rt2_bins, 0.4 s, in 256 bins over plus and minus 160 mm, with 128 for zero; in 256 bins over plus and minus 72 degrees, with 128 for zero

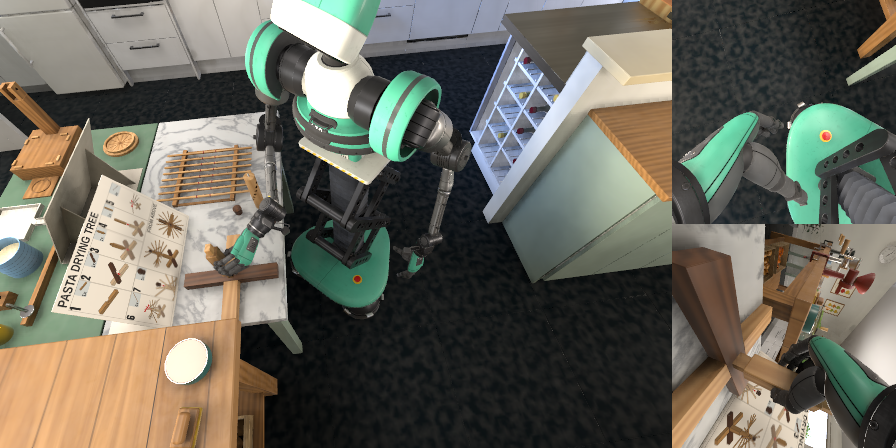R 491 -81 873, 64 -64 -43, 70 72 -3, 30, tips 15 24 124, 22 69 126, 4 68 125, -13 68 122, -27 66 109. L -1 282 519, -5 -69 -72, -48 -62 62, 96, tips 15 12 123, 21 -106 124, 4 -106 125, -13 -107 122, -28 -104 102. Base. Camera 577 451 1718, -40 -35 -85, -62 78 -3

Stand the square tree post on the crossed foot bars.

0 128 130 121 127 128 128 215 128 128 128 128 128 128 128 128 128 128 128 128 128 128 128 128 128 128 128 128 128 0 128 128 128 128 128 128 128 128 128 128 128 128 128 128 128 128 128 128
